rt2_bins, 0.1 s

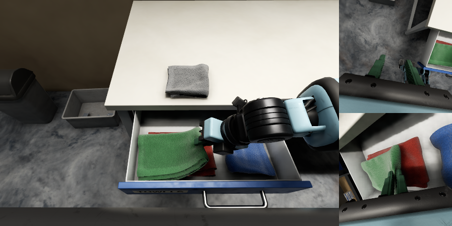R 406 -90 764, 19 42 -89, -6 -90 -44, 8. L 372 339 989, 17 0 -99, -1 -100 0, 49. Base. Head 0 56. Camera 214 0 1202, 56 0 -83, 0 -100 0

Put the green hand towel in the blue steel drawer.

0 127 126 124 128 129 129 246 128 128 128 128 128 128 140 128 128 128 128 128
